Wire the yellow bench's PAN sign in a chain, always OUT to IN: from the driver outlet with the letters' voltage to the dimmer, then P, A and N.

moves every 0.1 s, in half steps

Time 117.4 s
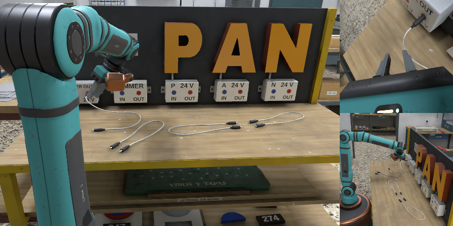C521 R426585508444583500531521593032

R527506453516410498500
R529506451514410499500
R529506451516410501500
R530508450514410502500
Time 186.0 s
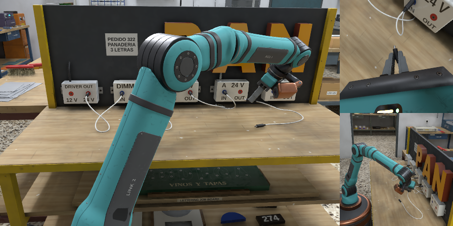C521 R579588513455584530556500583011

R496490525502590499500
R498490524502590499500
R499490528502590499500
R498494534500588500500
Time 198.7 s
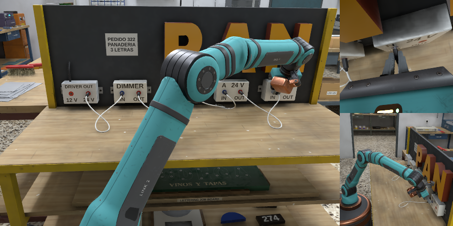C521 R614590544496584553600500507011

hold
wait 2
R498496507
R500496503502502499500
R499496498
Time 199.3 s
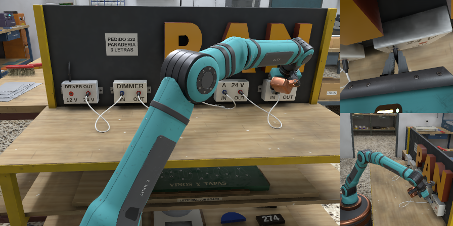C521 R614590545496584554600500507011

R499496496
R498496497502500499500
R498496497
hold
hold
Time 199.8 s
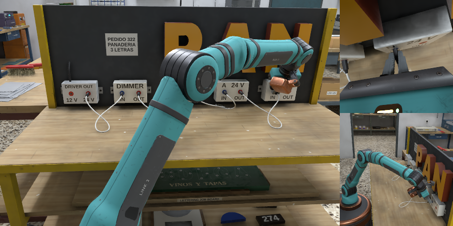C521 R614590545497584554600500506011

R498496497500500500521
hold
hold
hold
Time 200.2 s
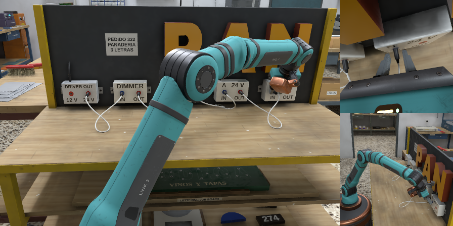C521 R614590544497584554600500506032

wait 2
R500484487
R500468473
R502442446
R503424423
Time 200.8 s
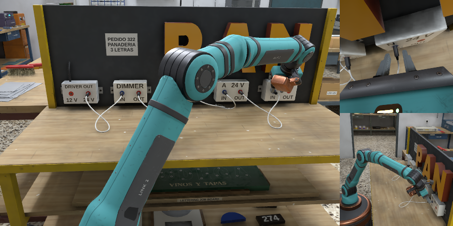C521 R614587541497584554600500506032

R506408401
R506402386
R506404384
R506410386
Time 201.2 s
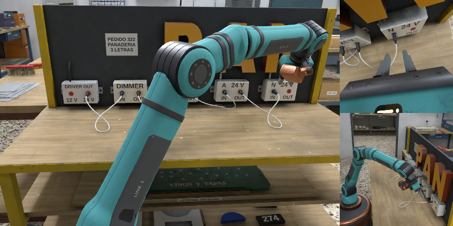C521 R615575528497584554600500506032

R505428406
R504446428
R502468456
R499480476
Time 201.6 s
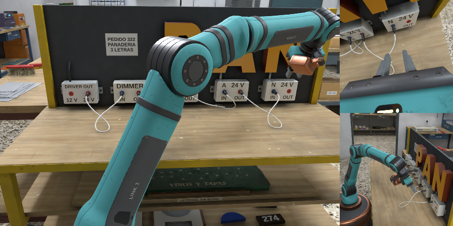C521 R616564513497584554600500506032

hold
hold
hold
R500498497
hold
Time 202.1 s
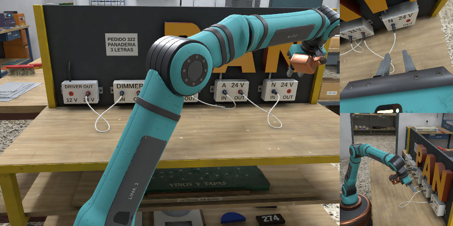C521 R616563512497584554600500506032

hold
hold
R500498497
hold
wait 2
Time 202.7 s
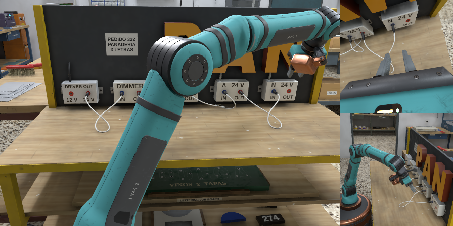C521 R617563512497584554600500506032

hold
hold
hold
hold
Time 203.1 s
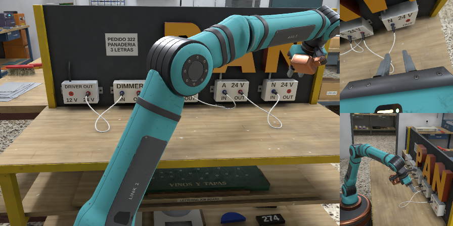C521 R617563512497584554600500506032

hold
hold
hold
hold
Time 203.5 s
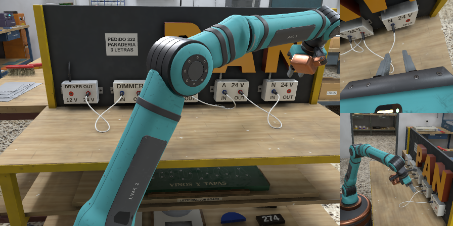C521 R617563512497584554600500506032

done
